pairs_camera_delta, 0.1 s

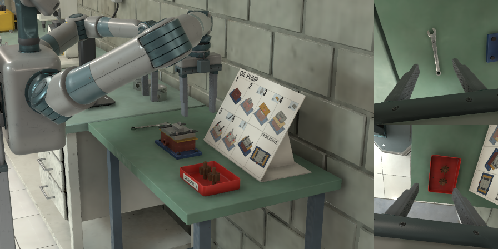R 35 -43 1772, 1 95 31, 91 -13 39, 80. L -146 -115 2349, 1 95 32, 43 28 -86, 80. Camera 756, 0 -95 -31

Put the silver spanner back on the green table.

done
